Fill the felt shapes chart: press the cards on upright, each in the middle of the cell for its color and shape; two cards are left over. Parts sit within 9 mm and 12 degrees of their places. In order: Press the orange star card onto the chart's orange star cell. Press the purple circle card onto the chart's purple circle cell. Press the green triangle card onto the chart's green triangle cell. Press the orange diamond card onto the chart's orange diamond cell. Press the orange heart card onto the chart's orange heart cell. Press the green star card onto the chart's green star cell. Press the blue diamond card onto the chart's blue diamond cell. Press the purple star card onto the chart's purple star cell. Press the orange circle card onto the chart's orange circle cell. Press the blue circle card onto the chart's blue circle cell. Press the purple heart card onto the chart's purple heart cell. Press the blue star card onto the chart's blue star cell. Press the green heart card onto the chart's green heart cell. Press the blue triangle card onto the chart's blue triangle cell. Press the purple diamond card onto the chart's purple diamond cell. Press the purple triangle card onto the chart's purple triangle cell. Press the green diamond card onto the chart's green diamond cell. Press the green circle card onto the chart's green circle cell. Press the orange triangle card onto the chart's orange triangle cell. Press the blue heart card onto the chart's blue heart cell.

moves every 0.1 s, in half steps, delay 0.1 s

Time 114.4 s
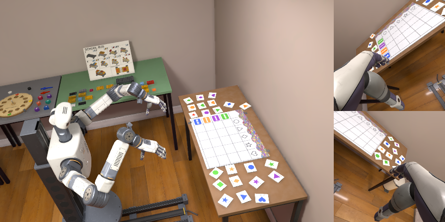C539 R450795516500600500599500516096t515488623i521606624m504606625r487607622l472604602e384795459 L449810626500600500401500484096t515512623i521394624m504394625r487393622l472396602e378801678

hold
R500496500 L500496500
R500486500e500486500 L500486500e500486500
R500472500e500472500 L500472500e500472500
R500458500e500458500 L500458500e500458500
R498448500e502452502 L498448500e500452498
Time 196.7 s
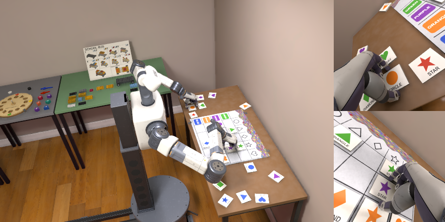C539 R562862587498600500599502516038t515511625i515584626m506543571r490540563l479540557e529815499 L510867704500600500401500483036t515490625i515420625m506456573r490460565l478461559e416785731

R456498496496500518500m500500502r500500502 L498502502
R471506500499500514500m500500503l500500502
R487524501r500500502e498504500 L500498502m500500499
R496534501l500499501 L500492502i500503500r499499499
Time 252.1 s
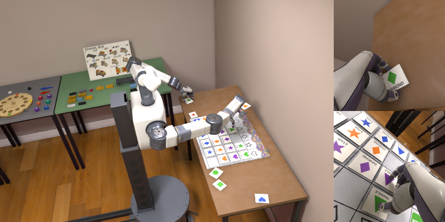C539 R565860628512599502402512486045t515506625i515588625m506544574r490541566l479539560e536798572 L504867727500600500409500459035t515489625i515420626m506457571r490460563l479460557e411777729

R484480451499518504500 L500488498t500497500
R479488440499520504500t500499500 L509472488500502500500
R478494436500520502500 L516460473500504500500
R477498431500520502500 L532458450500506500500i500502500
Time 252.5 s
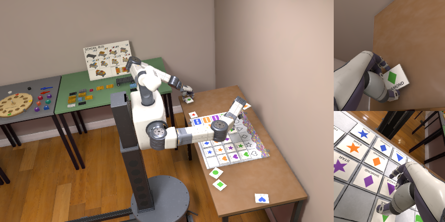C539 R562856618511599500401511498050t515502625i515591625m506544574r490541566l479539560e541798556 L505863726500600500409500459035t514488625i515420626m506457571r490460563l479460557e410777728

R477500431501518504500e506502401 L544466430500506500500
R477500431501518504500 L556480414500506500500
R479502432501520504500 L560490407500506500500
R479502432499520504500 L561496403500506500500
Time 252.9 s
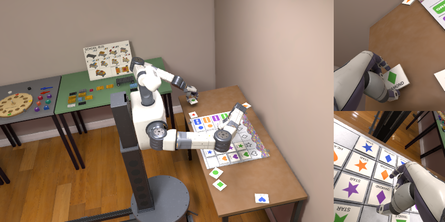C539 R557856604510600499401510511050t515502625i515591625m506544574r490541566l479539560e543799537 L514858712500600500407500463035t514488625i515420626m506457571r490460563l479460557e416780731

R477500431499520504500 L561498401500506500500
R477500431501518504500 L561500401500506500500
R477500431502518502500e480498416 L563500401500506500500
R477502431502518502500e476496417 L561502401500506500500
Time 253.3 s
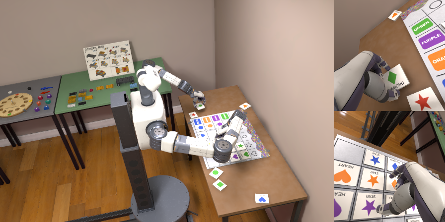C539 R553856591507600498403507524050t515502625i515591625m506544574r490541566l479539560e541800520 L526857692500600500406500467035t514488625i515420626m506457571r490460563l479460557e435789735

R477500431499520504500e473496420 L563500401500506498500e622546485
R477500429501520504500e469498421 L563500401500506498500e625540475
R479500432501518504500 L561500401500506500500e622536466
R477500431502518502500 L561500401500506500500e621536454
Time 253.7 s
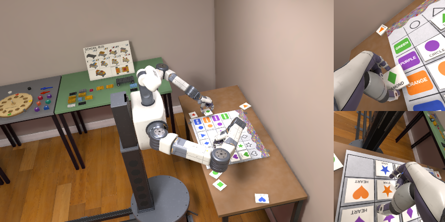C539 R548856578505600498407506536050t515502625i515591625m506544574r490541566l479539560e535799504 L538857673500600500404500470035t514488625i515420626m506457571r490460563l479460557e459799732

R477500431502520502500 L561500401500506500500e614532448
R477500431502520502500 L561500403500506500500e608528440
R477500431501520504500 L561500401500506500500e603524433
R477500431502518502500 L561500401500506500500e596520427
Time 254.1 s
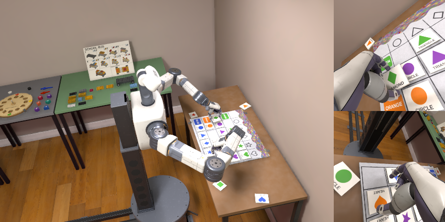C539 R544856564503600498412504548050t515502625i515591625m506544574r490541566l479539560e527798489 L550857654500600500403500474035t514488625i515420626m506457571r490460563l479460557e482805722

R477502431500518502500 L561500401498506500500e589516424
R477504431500518502500 L561500403500506500500
R478508434502520502500 L561500401500506498500
R481512438502518502500 L561502401500506498500
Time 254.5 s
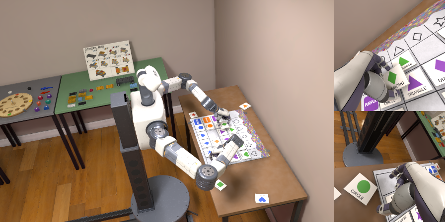C539 R539857551502600498419502559050t515502625i515591625m506544574r490541566l479539560e516797476 L562857635499600500402499478035t514488625i515420626m506457571r490460563l479460557e500809707

R481518447502518502500 L561504403e563504410
R486530462502514502500 L554506414498506500500
R491538475502512502500 L547510427
R496528489 L532518448500506500500
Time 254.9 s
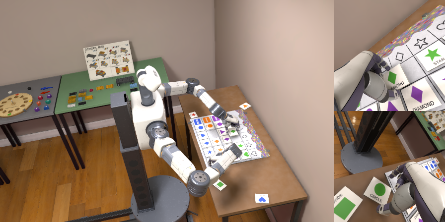C539 R536861541500600500426500568050t515502625i515591625m506544574r490541566l479539560e506796468 L573858617500600500402500482035t514488625i515420626m506457571r490460563l479460557e512810690

L522524468500504498500
L509530486
L503530495
L500520500
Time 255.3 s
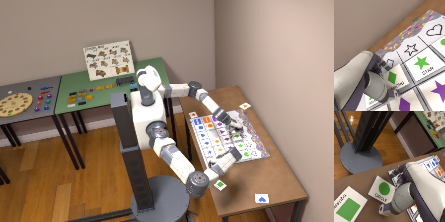C539 R535864540500600500428500569050t515502625i515591625m506544574r490541566l479539560e504797467 L577863611500600500401500484035t514488625i515420626m506457571r490460563l479460557e515812682

L500510500
hold
hold
hold
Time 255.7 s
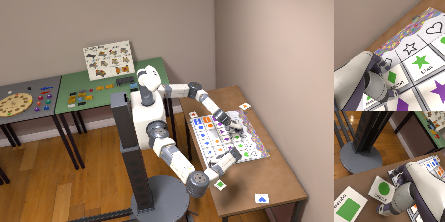C539 R535864540500600500427500569050t515502625i515591625m506544574r490541566l479539560e504797467 L577865611500600500401500484034t514486625i515419626m506457571r490460563l479460557e515814682

R500514500t500510500i500494500 Li500502500
R500526502 Lt500501500i500501500
R500522500t500509499i500494500 L500500500t500503500i500498500
Rt500502499i500494500 L498498500i500497500
R500502500t500499500i500498500 L496488499500500502500i500498500
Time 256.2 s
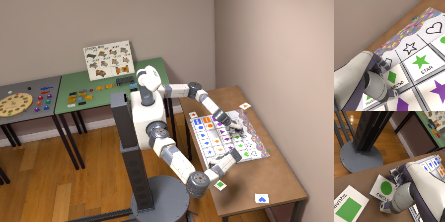C539 R535867541500600500427500569039t516511625i515585625m506544574r490541566l479539560e505798468 L577865611500600500401500484034t514486625i514418626m506457571r490460563l479460557e515814682

Rt500501500i500496500m500500499r500500499l500500499 L488480497499500504500
Rm500500498r500500498l500500498 L471482493497500512500t500504500e503486503
L455490490498500518500m500500501r500500501l500500501
Rt500502500i500497500m500500498r500500498 L459498491498500518500m500500502r500500502
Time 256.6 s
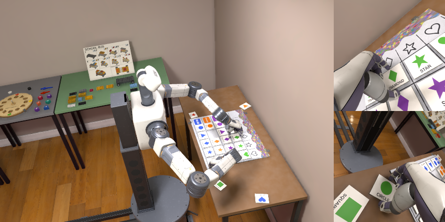C539 R535867541500600500427500569037t515512624i515583625m506544573r490541565l479539559e505798468 L574862610497600499401497484038t514489625i514416626m506457571r490460563l479460557e515812682

Rl500501499 L473506494499500512500m500500502l500500502
R500504500i500497500 L488524497499500506500m500500502
Rt500502500 L496534499r500500501l500501501
L498514502i501500500
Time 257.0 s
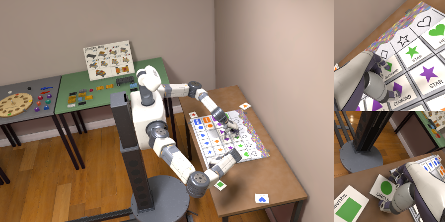C539 R535867541500600500427500569036t515512624i515582625m506544571r490541563l478540557e505798468 L568863609489599498402489484039t515490625i514416626m506457573r490460565l479460559e515813682

Ri501497500 L496492501i502499500
R504502499t500503500 L500488502i502500500
Ri500497500
hold
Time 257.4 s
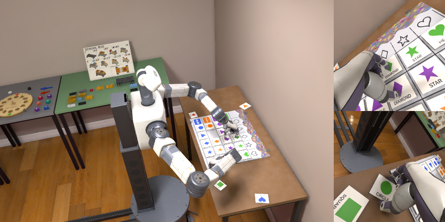C539 R535867541500600500427500569035t516513624i515581625m506544571r490541563l478540557e505798468 L568862609489599498402488484039t515490625i515416625m506457574r490460566l478461559e515813683

Rt499501500 Li499500500
hold
L503494503500504500500t500507500i499493500
R500500500 L506482512502510500500i500493500
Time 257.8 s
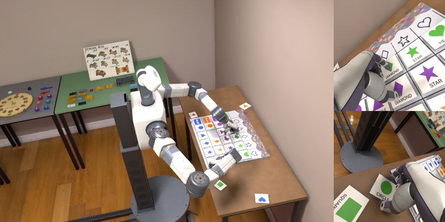C539 R535867541500600500427500569034t516513624i515581625m506544571r490541563l478540557e505798468 L568861609488599498402488484040t515491625i515416625m506457574r490460566l478461559e515812683

R500496500 L513476525502516498500
R502492500 L518478537502520498500
R503480507500506500500 L523486550502524498500e484478544
R505466515500518500500t500503500 L526492557503524497500e482480545
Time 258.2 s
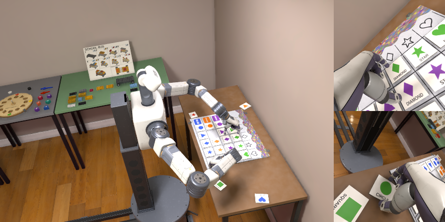C539 R535866541500600500428500569034t515513624i515580625m506544571r490541563l478540557e505798468 L571857614489599501401489495049t515497625i515409625m506457574r490460566l478461559e514810687

R509458531500528500500 L529496564503524497500
R516462547500536500500t500503500i500498500 L527500563503524497500
R521474562500542500500i500498500 L529498564503526497500
R523486573500544500500t499504500i500495500m500500503r500500503l500499503e527496518 L529500564503524497500
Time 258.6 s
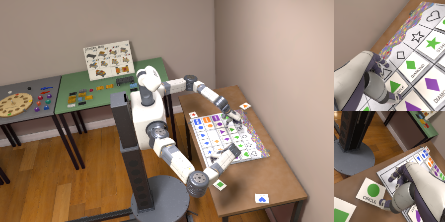C539 R538859547500600500443500582030t515516624i515578625m506544571r490541563l478540557e505797468 L576856626491600504401491512050t515497625i515409625m506457574r490460566l478461559e510807696

R526494578500544498500t499504500 L531500564500524498500
R519498560500532498500t500504500i500495500 L522500548500518498500
R509500531t500504500i500496500 L511500525
R501500506502504500500t500504500i500496500
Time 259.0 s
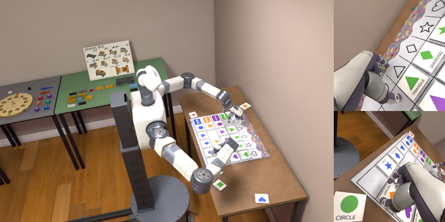C539 R542857560500600499465501594023t515520624i515572625m506543574r490541566l478539560e510797471 L581856637493600506404492526050t515497625i515409625m506457574r490460566l478461559e505805702

Rt500504500i500496500 L500500498
Rt500504500i500496500
Rt500504500i500496500
Rt500504500i500496500
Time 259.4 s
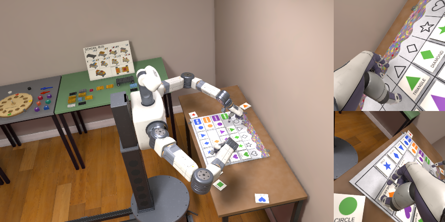C539 R542857561500600500466500594016t515525624i515568625m506543574r490541566l478539560e510797471 L581856637494600506404492526050t515497625i515409625m506457574r490460566l478461559e505805703

Rt500504500i500496500
Rt500504500i500495500
Rt500504500i500495500
Rt500504500i500495500
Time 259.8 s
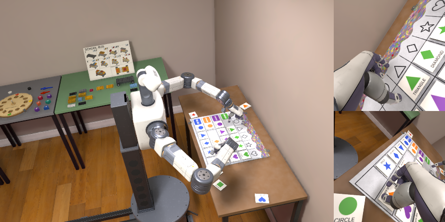C539 R542857560500600500465500594008t515530624i515563625m506544574r490541566l478539560e510797471 L581856637494600506404492526050t515497625i515409625m506457574r490460566l478461559e505805703

Rt500505500i501495500
Rt500505500i501495500
Rt500505500i501495500
Rt500505500i500495500
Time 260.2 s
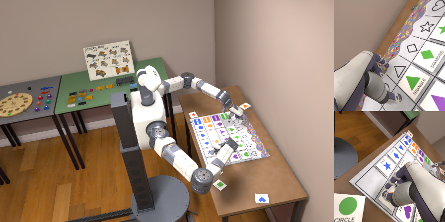C539 R542857560500600500465500594000t515535624i516556626m506544574r490541566l478539560e510797471 L581856637494600506404492526050t515497625i515409625m506457574r490460566l478461559e505805703

Rt499505500i500495500
R498500498500498500500t500489500i499510500 L503500507500504500500
R498502491500492500500t500476500i498527501 L508500520500514498500
R494506482500486500500t501467500i499536499 L517500541501524496500
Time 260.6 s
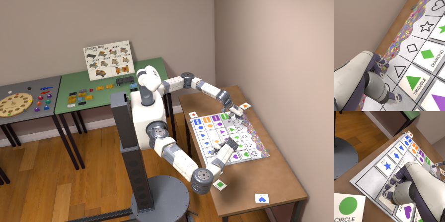C539 R542857560500600500465500594003t515533625i516558626m506544574r490541566l478539560e510797471 L581856638494600507404492527050t515497625i515409625m506457574r490460566l478461559e505805703

R490510471500482500500t500474500i500527499 L529500564503530497500
R486512462500480500500t500485499 L537500582503534497500
R485512456500480500500 L544500596501536494500
R484510453500478500500 L547500603501536494500
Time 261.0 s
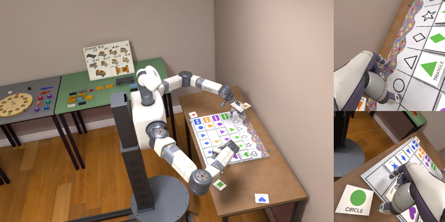C539 R540859554500600500454500589049t515503625i515591626m506544574r490541566l478539560e508797470 L587856651498600509412494546050t515497625i515409625m506457574r490460566l478461559e502804707

R482508451498478500500 L547500609501536494500
R484506453498478500500 L548502607501536494500
R485508458500480500500 L548506607501538494500
R489510467500482502500 L545510600501538494500
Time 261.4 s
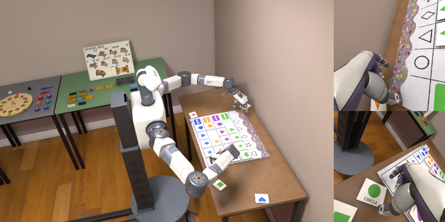C539 R536861545501600500441500581050t515502624i515591626m506544574r490541566l478539560e504797467 L597857672503600509425497566050t515497625i515409625m506457574r490460566l478461559e500805708

R493516476500486502500 L541516591501536494500
R495516487500490500500 L533524573501532494500
R497512495500494500500 L523534552501526494500
L511534531501518496500
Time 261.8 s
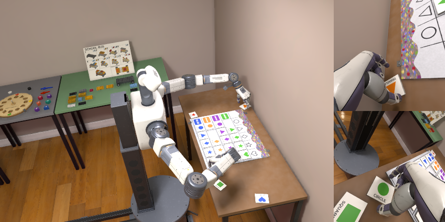C539 R535863541500600500434500575050t515502624i515591626m506544574r490541566l478539560e502797466 L604860688509599507442500581050t515497625i515409625m506457574r490460566l478461559e507806699

R500500500 L505524515
hold
hold
hold
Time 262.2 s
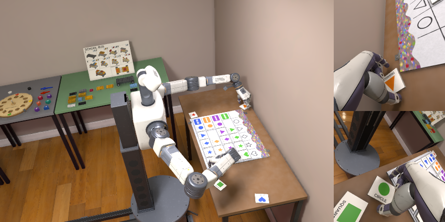C539 R535864541500600500434500575050t515502624i515591626m506544574r490541566l478539560e502797466 L606864690511599506447500585050t515497625i515409625m506457574r490460566l478461559e513806692

hold
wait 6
R497514497t500506500i500490500
R495526495
R495524495t500506500i500496500
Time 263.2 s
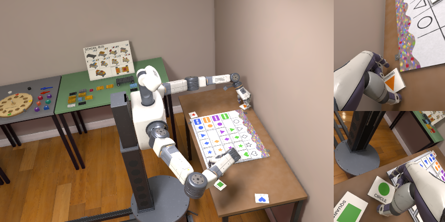C539 R535864541500600500434500575048t515504624i515588626m506544574r490541566l478539560e502797466 L606864691511599507447500585050t515497625i515409625m506457574r490460566l478461559e512806692

Rt500505500i500497500
R500504498t500505500
Rt500502500i500497500l501500499
Rt500501500i500497500m500500499r500500498
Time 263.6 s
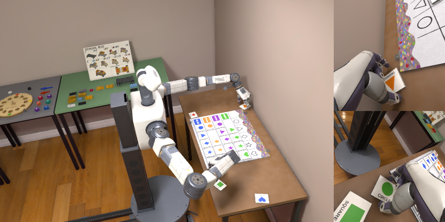C539 R534867540500600500434500575036t516511624i515582626m506544574r490541566l478539560e502798466 L605864691511599507447500585050t515497625i515409625m506457574r490460566l478461559e512805692

Ri500496500m500500498l500501498
Rt500501500r500500498
Rm500500498
R500500498r500500499l501500499
R501500496
R501500494
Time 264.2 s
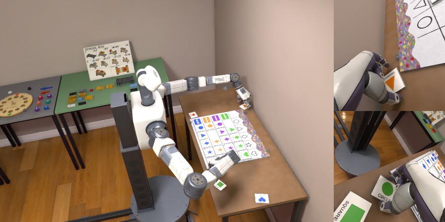C539 R534867540500600500434500575036t515512624i515581626m506544571r490541564l479540557e502798466 L605864691511599507447500585050t515497625i515409625m506457574r490460566l478461559e512806692

R501496494t500502500
R501490494
R503478503500506500500t500503500i500497500
R507466514500518500500
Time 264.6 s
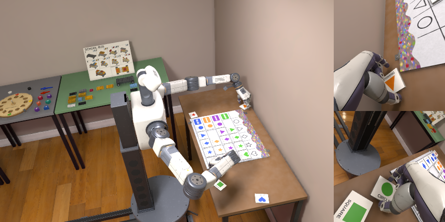C539 R534866539500600500434500575035t515512624i515580626m506544571r490541563l479540557e501798465 L606864690511599507447500585050t515497625i515409625m506457574r490460566l478461559e512806692

R511460531500528500500
R516464549500536500500e509488504
R520474564500540500500e520492511
R524486575500540500500
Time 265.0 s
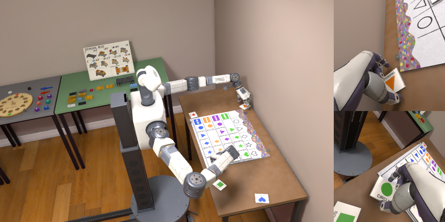C539 R537859546500600500450500587034t515512624i515579626m506544571r490541563l479540557e501796465 L605864691511599507447500585050t515497625i515409625m506457574r490460566l478461559e512805692

R525494579500542500500
R527498582500542498500
R525500581500542498500
R525500581500540500500
